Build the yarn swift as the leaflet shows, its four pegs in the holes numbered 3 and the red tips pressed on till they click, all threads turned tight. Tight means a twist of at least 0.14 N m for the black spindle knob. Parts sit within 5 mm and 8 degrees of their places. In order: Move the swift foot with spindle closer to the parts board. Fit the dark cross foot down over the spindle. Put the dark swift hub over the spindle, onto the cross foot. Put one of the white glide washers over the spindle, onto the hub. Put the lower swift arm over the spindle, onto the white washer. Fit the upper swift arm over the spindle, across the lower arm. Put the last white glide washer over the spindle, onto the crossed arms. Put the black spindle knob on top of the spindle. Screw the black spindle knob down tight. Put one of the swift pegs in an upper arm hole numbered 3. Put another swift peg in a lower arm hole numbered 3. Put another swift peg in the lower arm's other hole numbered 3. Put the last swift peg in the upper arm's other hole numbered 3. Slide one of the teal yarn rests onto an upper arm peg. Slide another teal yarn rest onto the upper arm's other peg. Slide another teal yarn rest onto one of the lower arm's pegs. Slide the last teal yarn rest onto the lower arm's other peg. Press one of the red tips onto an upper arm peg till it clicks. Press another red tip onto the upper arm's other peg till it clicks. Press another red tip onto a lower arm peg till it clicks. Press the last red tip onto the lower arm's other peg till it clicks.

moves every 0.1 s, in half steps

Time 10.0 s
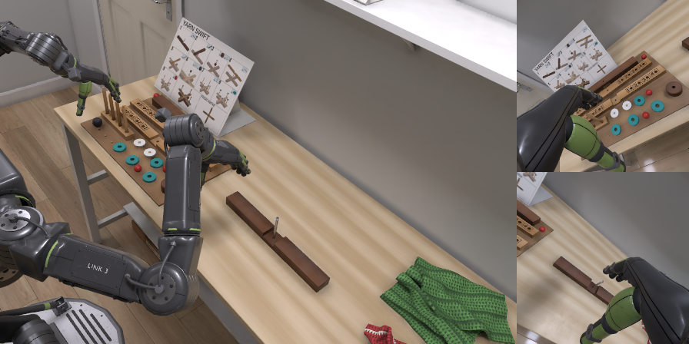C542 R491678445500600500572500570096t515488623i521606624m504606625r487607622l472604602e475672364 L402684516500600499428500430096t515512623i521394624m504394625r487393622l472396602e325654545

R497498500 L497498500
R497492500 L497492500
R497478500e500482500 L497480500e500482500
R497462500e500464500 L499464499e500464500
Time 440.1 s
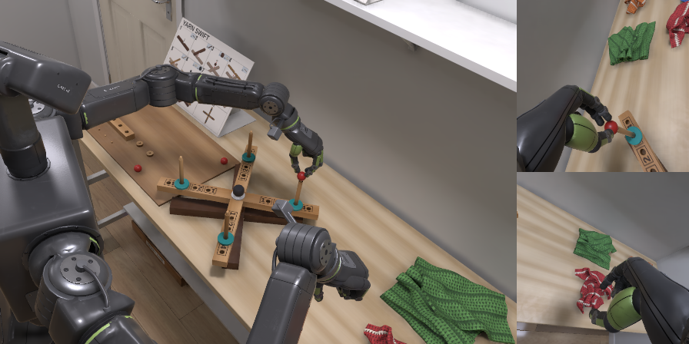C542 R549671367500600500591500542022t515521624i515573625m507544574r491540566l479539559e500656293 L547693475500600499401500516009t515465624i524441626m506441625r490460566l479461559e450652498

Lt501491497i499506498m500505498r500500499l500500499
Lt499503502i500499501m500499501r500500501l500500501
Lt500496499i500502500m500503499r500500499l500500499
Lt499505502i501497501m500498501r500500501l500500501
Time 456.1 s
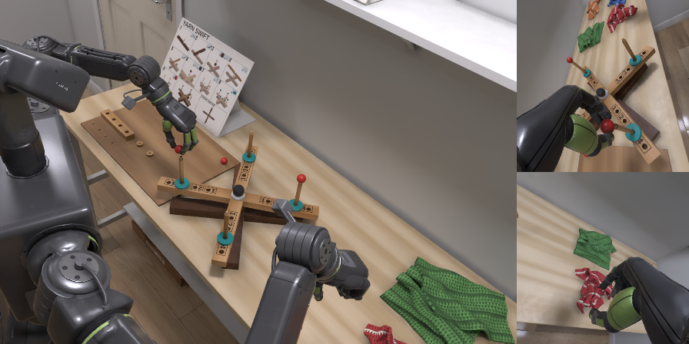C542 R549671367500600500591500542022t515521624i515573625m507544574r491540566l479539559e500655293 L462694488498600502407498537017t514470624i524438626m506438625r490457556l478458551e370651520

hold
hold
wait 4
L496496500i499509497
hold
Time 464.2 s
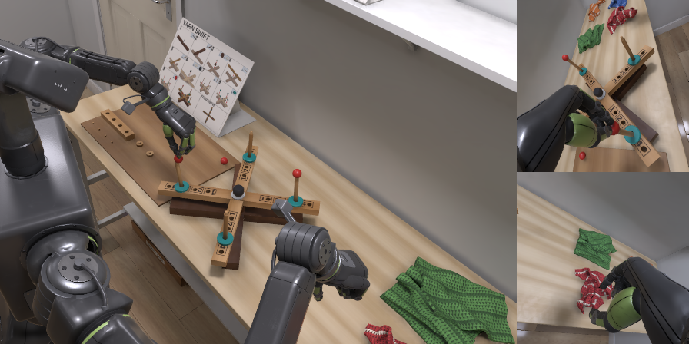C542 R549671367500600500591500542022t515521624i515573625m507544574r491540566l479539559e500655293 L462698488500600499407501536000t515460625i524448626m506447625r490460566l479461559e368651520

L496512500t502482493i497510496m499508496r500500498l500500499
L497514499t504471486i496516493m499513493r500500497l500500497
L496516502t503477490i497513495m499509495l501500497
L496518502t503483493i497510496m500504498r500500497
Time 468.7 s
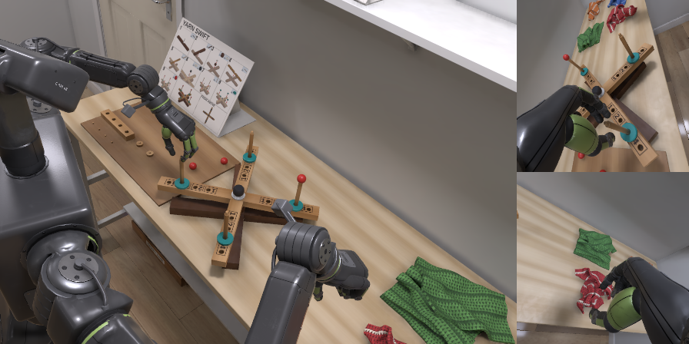C542 R549671367500600500591500542022t515521624i515573625m507544574r491540566l479539559e500655293 L462700488500600499407500536023t515472625i524434625m507434625r490460566l478461559e368652520

hold
hold
L497480499t500502500i500498500m500498500
L498462501t500507500i500494500m500493500
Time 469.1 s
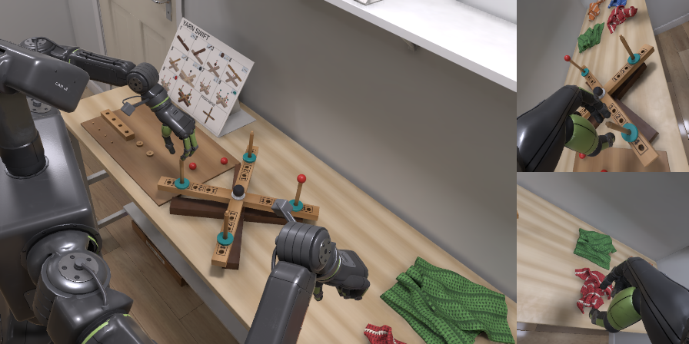C542 R549671367500600500591500542022t515521624i515573625m507544574r491540566l479539559e500655293 L462697488500600499407500536024t515473625i524433625m507434625r490460566l478461559e368652520

L500466513508498498500
L501486526515496495500
L501524539524496491500
L501558550531494486500
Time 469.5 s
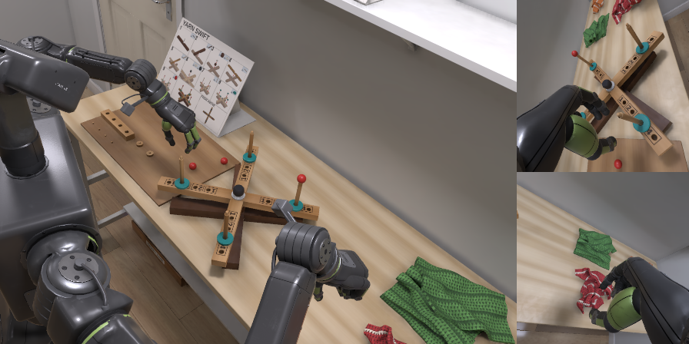C542 R549671367500600500591500542022t515521624i515573625m507544574r491540566l479539559e500655293 L462698495505599513406500534036t515478625i524428625m507428625r490460566l478461559e367651519

L502574556534492484500
L501578559536492483500
L502578556536494483500
L502580556534494484500
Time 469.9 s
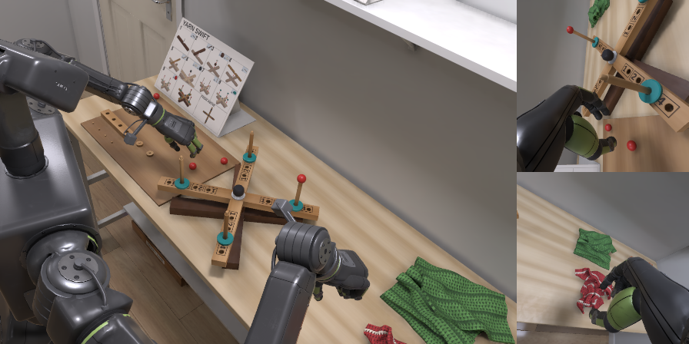C542 R549671367500600500591500542022t515521624i515573625m507544574r491540566l479539559e500655293 L464715509515591538404503529036t515479625i524428625m507427625r490460566l478461559e364652518

L502582556534494484500
L504580556534494482500
L504574551534494482500
L501566546531494486500
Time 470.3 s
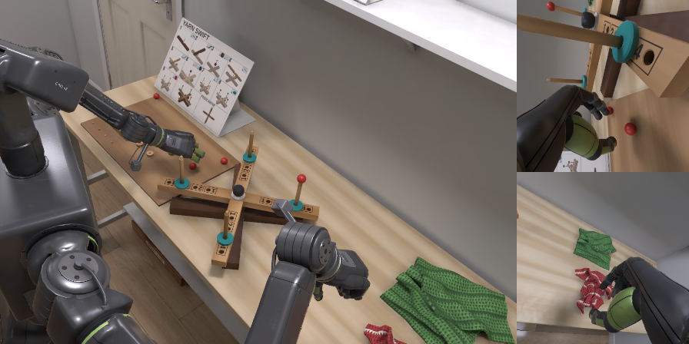C542 R549671367500600500591500542022t515521624i515573625m507544574r491540566l479539559e500655293 L465731522522577560404508526036t515479625i524428625m507427625r490460566l478461559e367658519

L500550533522496490500
L501534522514498491500
L501514511508500494500
L499502503504500498500
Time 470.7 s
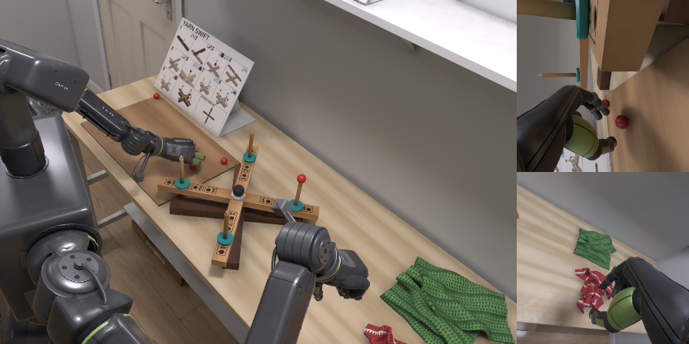C542 R549671367500600500591500542022t515521624i515573625m507544574r491540566l479539559e500655293 L466737526525570567404510525036t515479625i524428625m507427625r490460566l478461559e369664519

hold
hold
L499504498e508498503
L499512498
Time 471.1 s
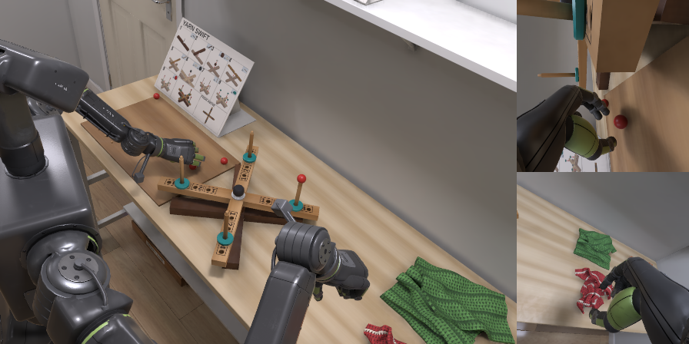C542 R549671367500600500591500542022t515521624i515573625m507544574r491540566l479539559e500655293 L465738526524570567404510525036t515479625i524428625m507427625r490460566l478461559e370664519

L502516499
L501520497
L501518497
L500516500
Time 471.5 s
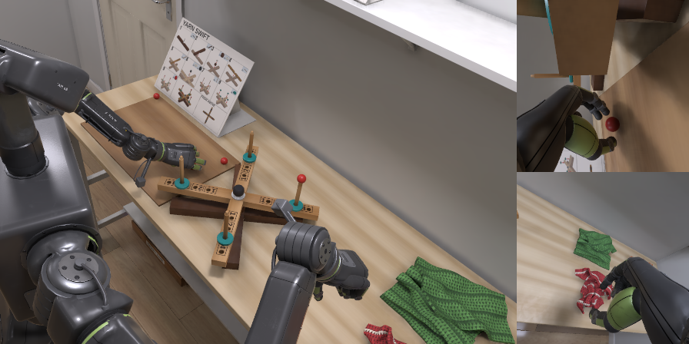C542 R549671367500600500591500542022t515521624i515573625m507544574r491540566l479539559e500655293 L466743526524570567404510525036t515479625i524428625m507427625r490460566l478461559e372666519

L500512500
L499508498
hold
hold
hold
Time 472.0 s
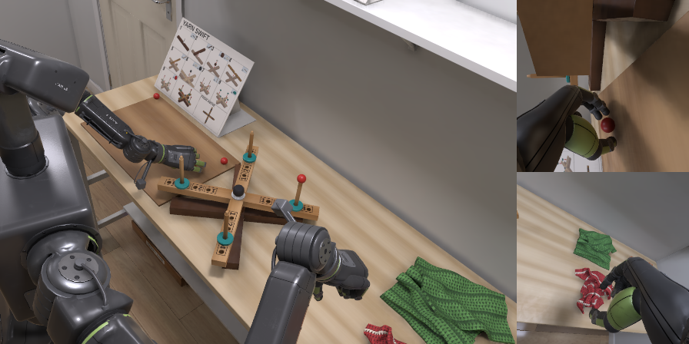C542 R549671367500600500591500542022t515521624i515573625m507544574r491540566l479539559e500655293 L466744526524570567404510525036t515479625i524428625m507427625r490460566l478461559e373667519

L499484498494496501500
L499472498486492502500
L500466500478488506500
L501470502473486508500
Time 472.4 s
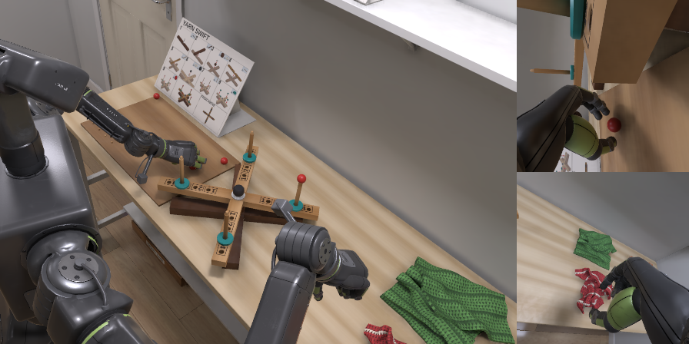C542 R549671367500600500591500542022t515521624i515573625m507544574r491540566l479539559e500655293 L466740526519577561402510519036t515479625i524428625m507427625r490460566l478461559e372664519

L504478505468484508500
L504486505468484508500
L502490508468484508500
L502492508468484506500
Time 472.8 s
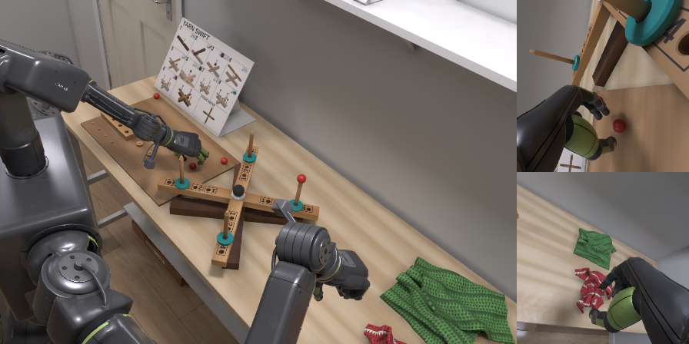C542 R549671367500600500591500542022t515521624i515573625m507544574r491540566l479539559e500655293 L467738527508590543400506505036t515479625i524428625m507427625r490460566l478461559e373661520

L501496506467482504500
L500498504468480502500
L499500503469480499500
L499500503470480501500
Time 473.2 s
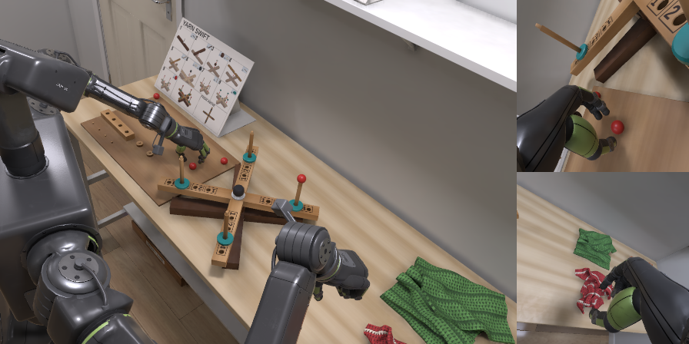C542 R549671367500600500591500542022t515521624i515573625m507544574r491540566l479539559e500655293 L467738527502598521401504490036t515479625i524428625m507427625r490460566l478461559e373660520

L500502504471480500500
L499504503473482499500
L499508503480486500500
L498510501487490500500
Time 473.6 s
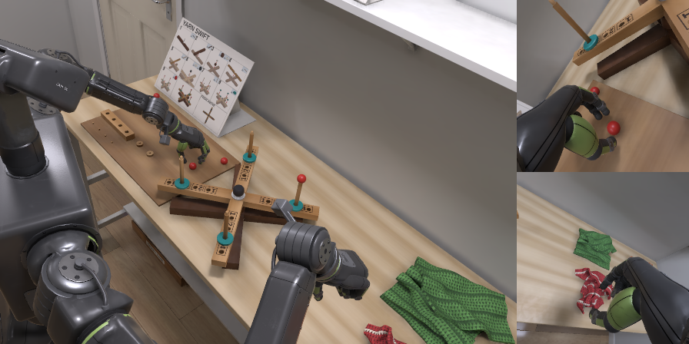C542 R549671367500600500591500542022t515521624i515573625m507544574r491540566l479539559e500655293 L467739527500600502403501477036t515479625i524428625m507427625r490460566l478461559e374660521

L498508501
hold
L499498498500500500500
hold
L499498498m500501500
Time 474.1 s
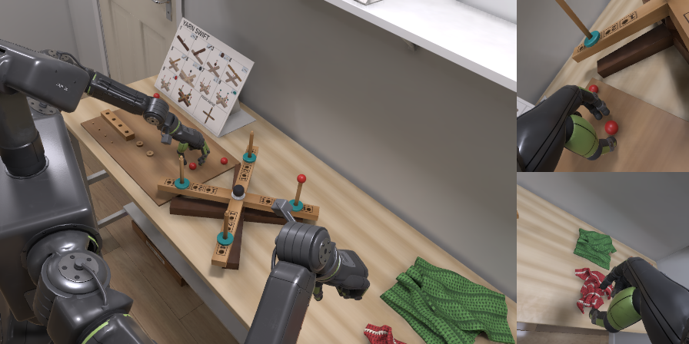C542 R549671367500600500591500542022t515521624i515573625m507544574r491540566l479539559e500655293 L467740527501600499403500474036t515479625i524428625m507427625r490460566l478461559e375660521

L497504499
L497508499
L497512499
L497512499
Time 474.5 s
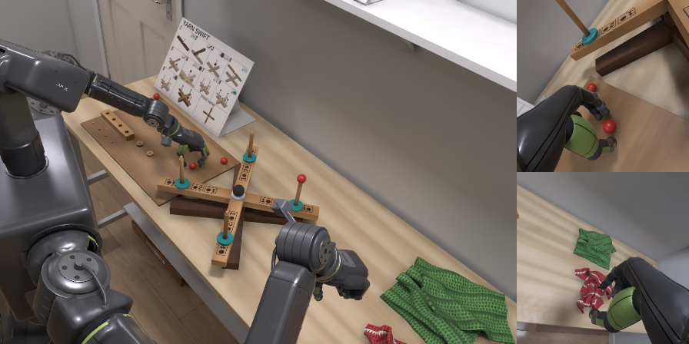C542 R549671367500600500591500542022t515521624i515573625m507544574r491540566l479539559e500655293 L467743527501600499403500474036t515479625i524428625m507428625r490460566l478461559e375661521

L497508499
L500504500
hold
hold
L497498499t500494500i500505500m500505500
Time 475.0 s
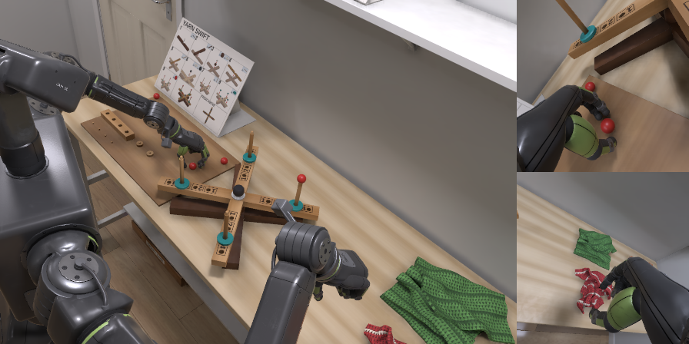C542 R549671367500600500591500542022t515521624i515573625m507544574r491540566l479539559e500655293 L467744528501600499403500474036t515479625i524428625m507428625r490460566l478461559e376662521

hold
Lt500494500i500506500
Lt500495500i500506500m500505500
Lt500495500i500506500m500505500
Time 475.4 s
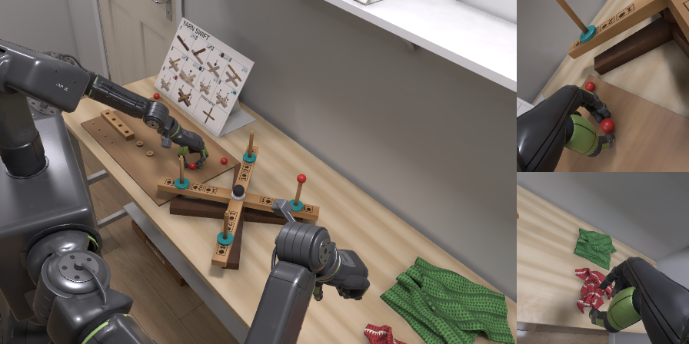C542 R549671367500600500591500542022t515521624i515573625m507544574r491540566l479539559e500655293 L467744528501600499403500474024t515473625i524434626m506433625r490460566l478461559e376662521

Lt500495500i500506500
Lt500500499i499500499m500505500
Lt501495499i499503499m500501500
Lt501490497i499505498m500502499r500500498l501499499
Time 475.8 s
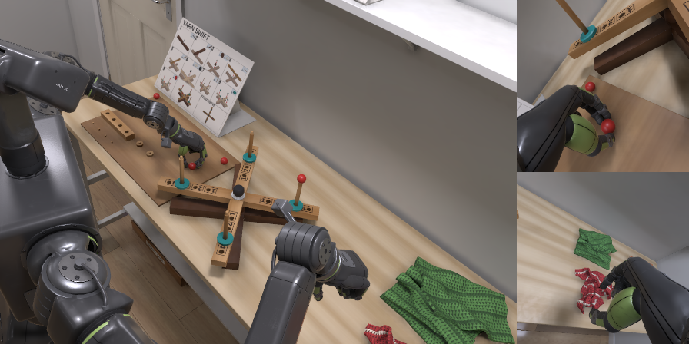C542 R549671367500600500591500542022t515521624i515573625m507544574r491540566l479539559e500655293 L467744528501600499403500474020t515472625i524436625m507438626r490460566l478461559e376662521

Lt501488497i499506499r500500497l501499497
Lt501491498
Lr500500497
Lr500500497l500500498
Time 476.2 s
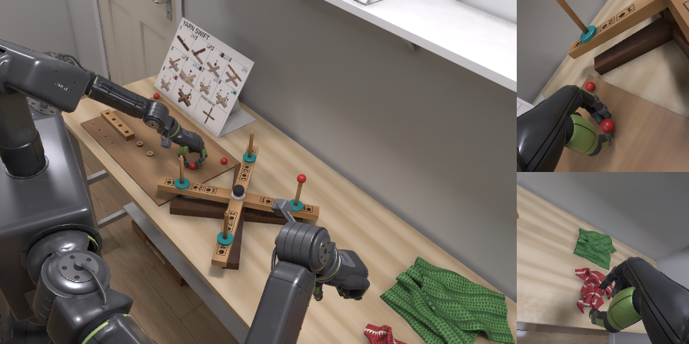C542 R549671367500600500591500542022t515521624i515573625m507544574r491540566l479539559e500655293 L467744528501600499403500474019t515470624i524436626m507437625r491460563l479460557e376662521

Lm500503499l500500498
Lr500500497l500500498
L499496498t501491498l500499498
L499482498r499500497l500499498
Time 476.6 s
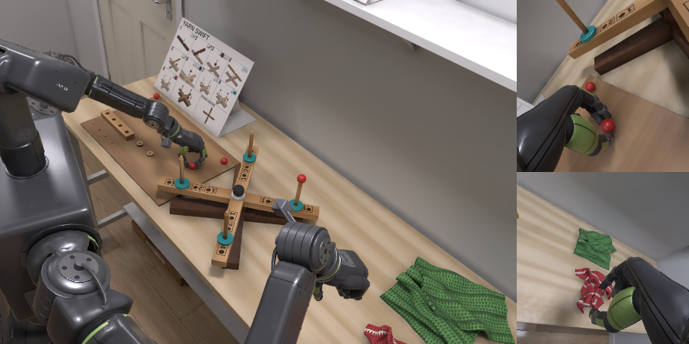C542 R549671367500600500591500542022t515521624i515573625m507544574r491540566l479539559e500655293 L467743528500600499403500474019t515471624i524436626m507438625r491460560l479460554e376662521

L499462498r499499498l500499498
L498436496r500499498l500499498
L497416493500502500500i499507498
L497404484498508501500r500499498
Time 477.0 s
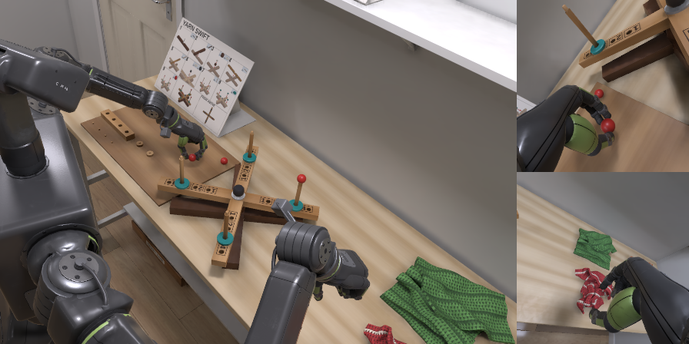C542 R549671367500600500591500542022t515521624i515573625m507544574r491540566l479539559e500655293 L467731527501600500403501475018t514470624i524436626m507438625r490459557l478459552e372657520

L496398478498516501500t502490497
L496394473500518500500t502489497m499503498r499499499l500500499
L495396471500516500500r500499499
L496398467500516500500
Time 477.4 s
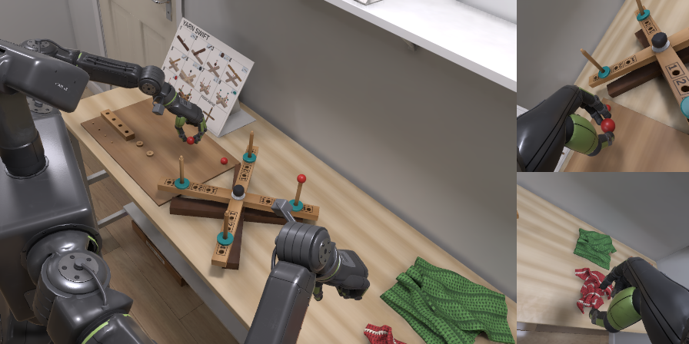C542 R549671367500600500591500542022t515521624i515573625m507544574r491540566l479539559e500655293 L466710521501600499401501486018t515470624i524436626m506438624r490458556l478458551e367652519

L495400460498520501500
L493408448498524501500
L492422435500528500500
L490456425500532500500
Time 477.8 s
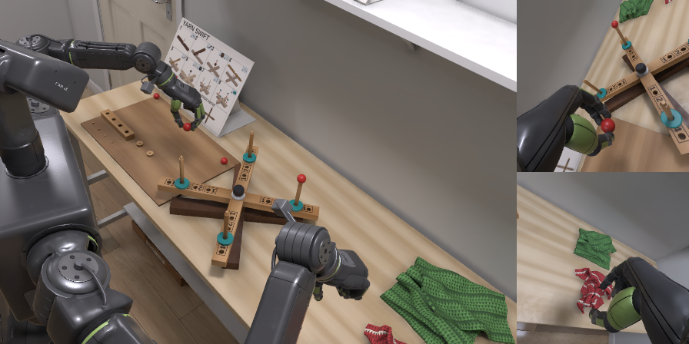C542 R549671367500600500591500542022t515521624i515573625m507544574r491540566l479539559e500655293 L465691511501600500400501504018t515470624i524436626m506439624r490457556l478458551e366650519

L488486417498534501500
L488508417498532501500
L490518421500528500500
L493520442500520500500
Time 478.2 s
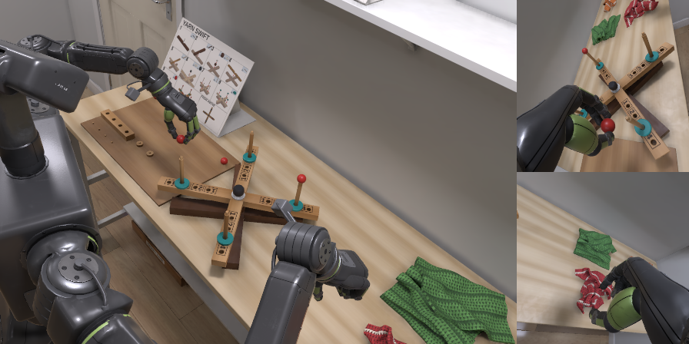C542 R549671367500600500591500542022t515521624i515573625m507544574r491540566l479539559e500655293 L462691493500600500404500527017t515470624i524436626m506439624r490457556l478458551e368650520

L495516460498514501500
L497508479498508501500
hold
hold
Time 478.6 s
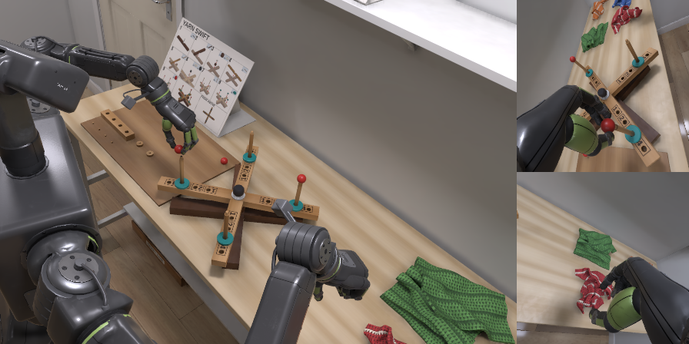C542 R549671367500600500591500542022t515521624i515573625m507544574r491540566l479539559e500655293 L462693488500600499406500534018t515470624i524436626m506439624r490457556l478458551e369651520

Lt501490497i499508497m501501500
hold
L497506499
L496514502
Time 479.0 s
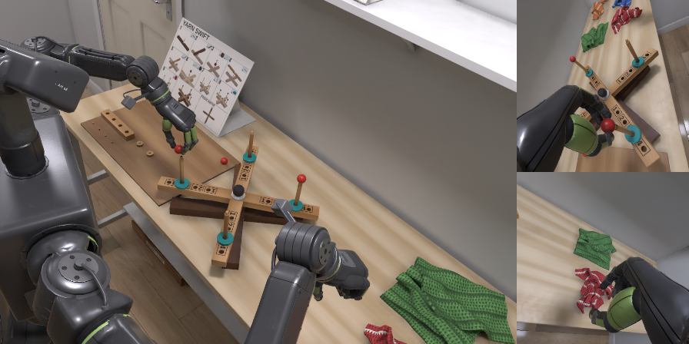C542 R549671367500600500591500542022t515521624i515573625m507544574r491540566l479539559e500655293 L462694488500600499406500533018t514470624i524437625m507438624r490457556l478458551e369651520

L496516502501500497500
L497512499
L497512499
L497512499
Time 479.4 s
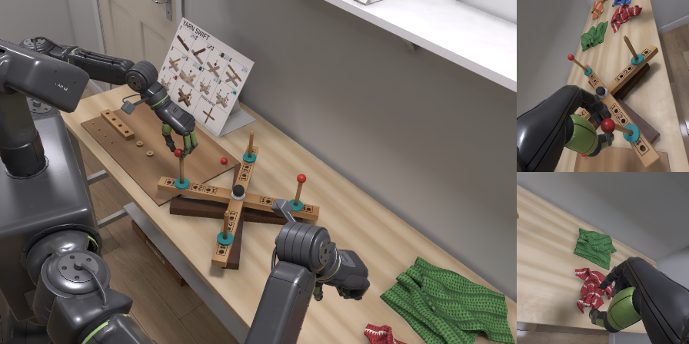C542 R549671367500600500591500542022t515521624i515573625m507544574r491540566l479539559e500655293 L462697488501600499406501533018t514470624i524437625m507438624r490457556l478458551e368651520

L497512499
L497510499
L497508499
L496508500
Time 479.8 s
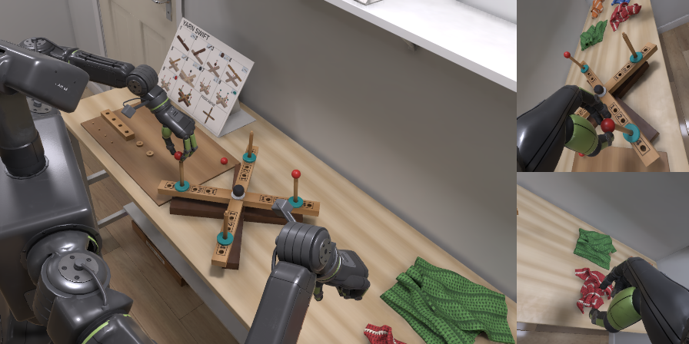C542 R549671367500600500591500542022t515521624i515573625m507544574r491540566l479539559e500655293 L462700488501600499406501533018t514470624i524437625m507438624r490457556l478458551e368652520

L499506498
L501504497
L504502498t503489498
L505502497
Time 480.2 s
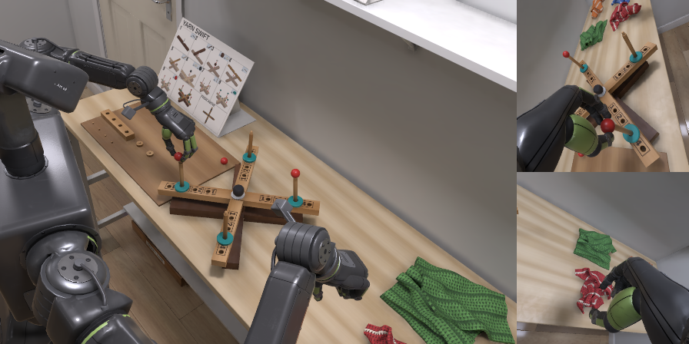C542 R549671367500600500591500542022t515521624i515573625m507544574r491540566l479539559e500655293 L462700488501600499406501533018t514471624i524437625m507438624r490457556l478458551e368652520

L506502499
hold
L498502501
L493504499e496492502
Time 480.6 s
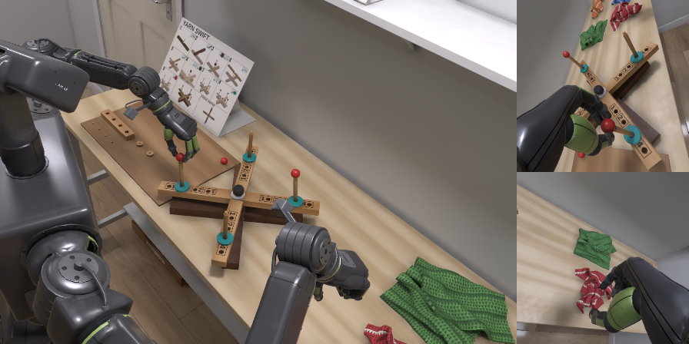C542 R549671367500600500591500542022t515521624i515573625m507544574r491540566l479539559e500656293 L463701488501600499406501533018t514470625i524437625m507438624r490457556l478458551e369652520

L491506500
L494506501
hold
hold
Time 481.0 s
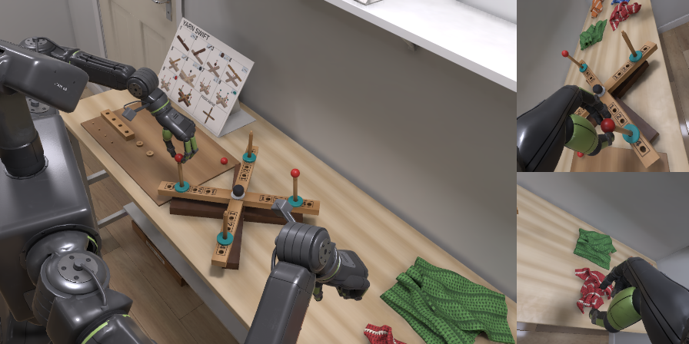C542 R549671367500600500591500542022t515521624i515573625m507544574r491540566l479539559e500655293 L462701488501600499406501533018t514470625i524437625m507438624r490457556l478458551e368651520

hold
Lt504481494i498511497m499506498r500500501l501500501
Lt505470488i497516495m499511496
L496504500t506466485i497519493m499513494
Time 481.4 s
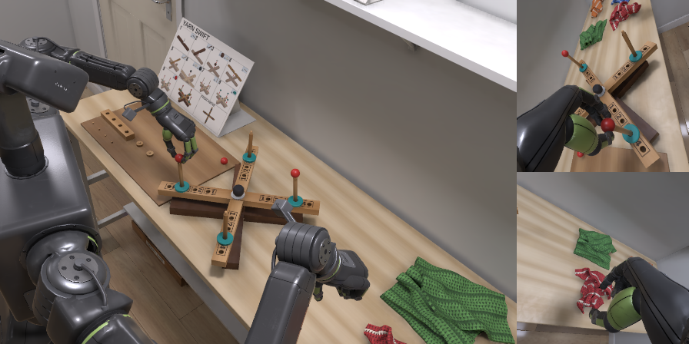C542 R549671367500600500591500542022t515521624i515573625m507544574r491540566l479539559e500655293 L462702488501600499406501533016t515469624i524436625m506440624r490458557l479458551e368651520

L496506500i496520493
L497510499t505468486r499499499
L498512501i495521492m500511495l500500499
L498514501
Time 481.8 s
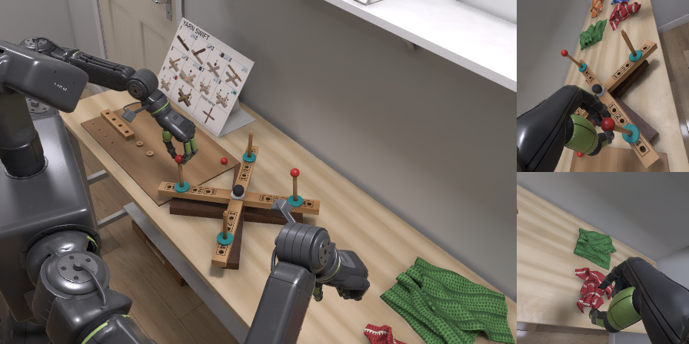C542 R549671367500600500591500542022t515521624i515573625m507544574r491540566l479539559e500655293 L462702488501600499406501533015t515468624i524436626m506441624r490457556l478458551e368651520

L496514502
hold
Lt503468486m499509497
L497510499
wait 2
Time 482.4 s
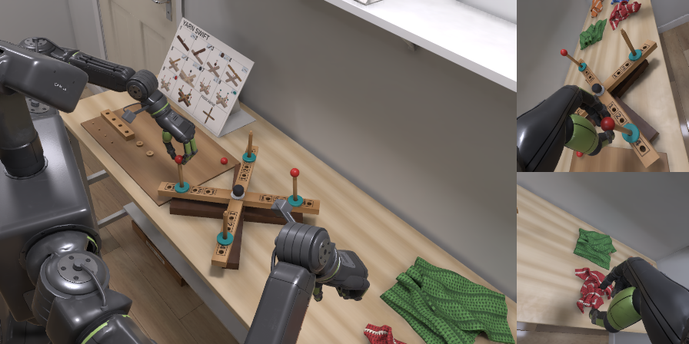C542 R549671367500600500591500542022t515521624i515573625m507544574r491540566l479539559e500655293 L462703488501600499406502533015t516468624i523436626m505441623r490457556l478458551e368652520

L499504503
L499500503
L499494503t502468486
L501488502
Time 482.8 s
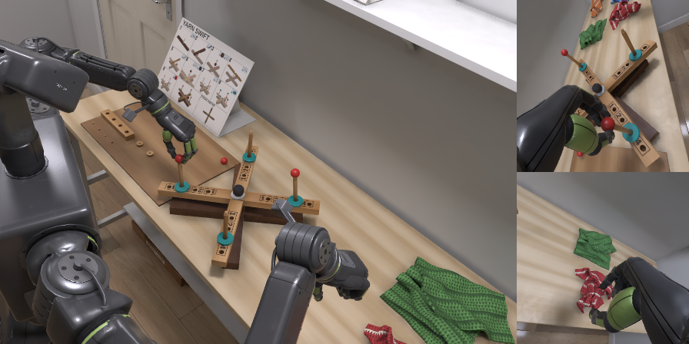C542 R549671367500600500591500542022t515521624i515573625m507544574r491540566l479539559e500655293 L462702489501600499406501533015t516468624i523436626m505441624r490457556l478458551e368651520

L503486501
L504486498t501471488i498520492m500507497
L503488497t500478492i499517494m501504499
L501492497t500483494i499513496m501503499
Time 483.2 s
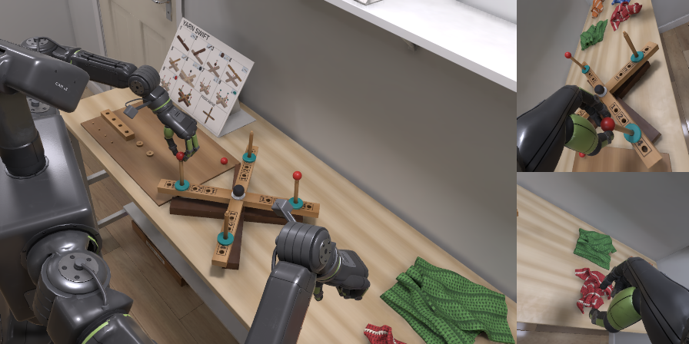C542 R549671367500600500591500542022t515521624i515573625m507544574r491540566l479539559e500655293 L463700489501600499406501533015t514468624i524436626m505440624r490457556l478458551e369651520

Lt501494498i499504499m500502499
Lt502501500i499498500m499501499
Lt502503500i499496500m499498499
Lt502504500i499495500m500496500
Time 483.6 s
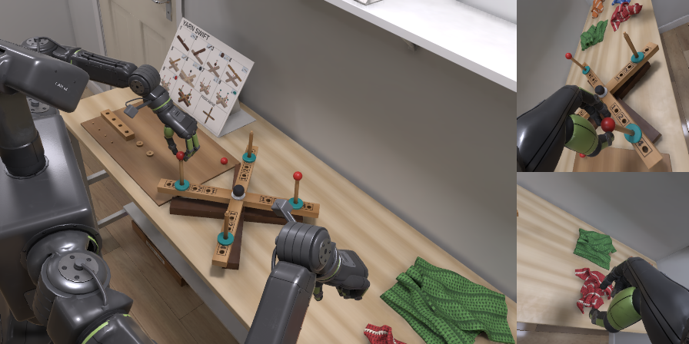C542 R549671367500600500591500542022t515521624i515573625m507544574r491540566l479539559e500655293 L463700489501600499406501533019t514470624i524434626m505439624r490457556l478458551e369651520

Lt501507500i499493500m500491501r500502503l500501504
Li500496499m501493501r500501503l500501503
Lt500503500i500499499m501495501r500502507l501502506
L499496498i500501500m501498501r500501503l500501503
